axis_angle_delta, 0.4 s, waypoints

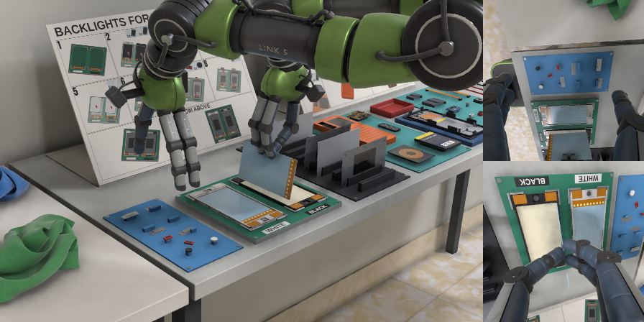R 432 88 895, 0 26 -97, 0 97 26, 0, tips 0 -6 145, 12 6 146, -12 7 146. L 431 319 933, -1 0 -100, 99 -15 -1, 126, tips 0 75 145, 12 -74 147, -12 -74 147. Base. Camera -379 924 1366, 67 -63 -39, -68 -73 3

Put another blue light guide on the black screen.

right position: -0.1 -0.3 -0.9; rotation: 0.01 -0.42 -0.91 2.5; thumb: 0.0 0.9 -0.5; index: 0.0 -0.9 -0.4; middle: 0.0 -0.7 -0.3
left position: 0.0 0.0 0.0; rotation: 0.81 -0.58 -0.02 0.4
base: 0.0 0.0 0.0
